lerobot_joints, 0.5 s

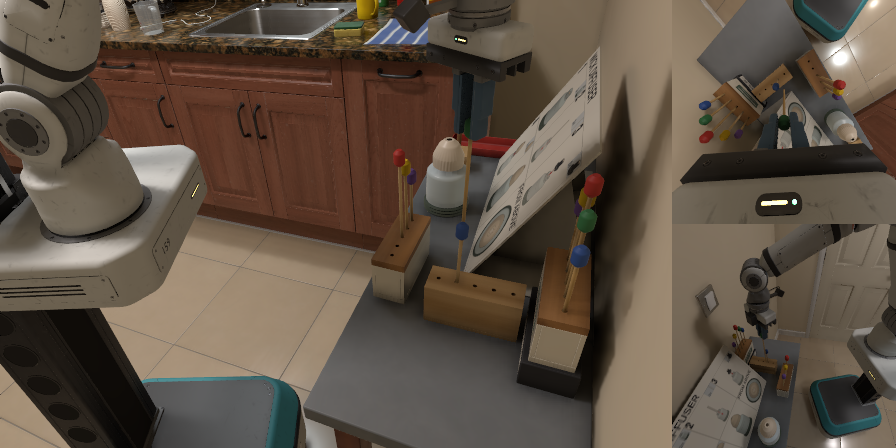R joints 5 27 93 0 59 -40, 612 -49 1085, 1 0 -100, -58 82 0, 16. Torso joints 551. Base. Camera 494 -582 1342, -9 80 -59, 99 4 -9
{"j1.pos": 5.2, "j2.pos": 26.6, "j3.pos": 93.4, "j4.pos": 0.2, "j5.pos": 59.4, "j6.pos": -40.5, "grip.pos": 14, "t1.pos": 550.5, "forward.pos": 0.0, "left.pos": 0.0, "turn_left.pos": 0.0}

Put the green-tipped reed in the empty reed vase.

{"j1.pos": 2.8, "j2.pos": 21.5, "j3.pos": 102.6, "j4.pos": 0.4, "j5.pos": 56.0, "j6.pos": -69.0, "grip.pos": 0, "t1.pos": 550.5, "forward.pos": 0.2, "left.pos": 0.0, "turn_left.pos": 0.0}
